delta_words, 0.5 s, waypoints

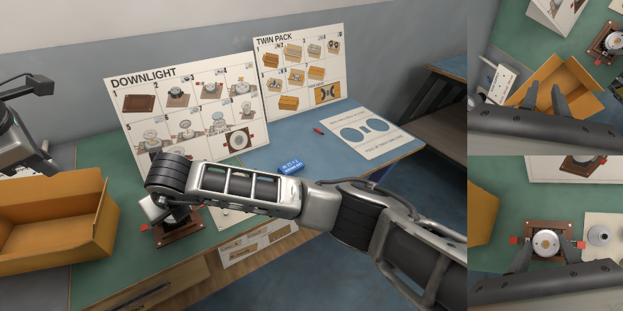R -145 447 255, -23 93 27, 74 0 67, 52. L -348 292 263, -11 95 28, 66 28 -70, 26. Base. Head 6 46. Camera 1306, 0 72 70, 100 0 0

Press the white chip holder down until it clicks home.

R right 2 up 9 tipnear 14 tipright 12 B500500500 E500500
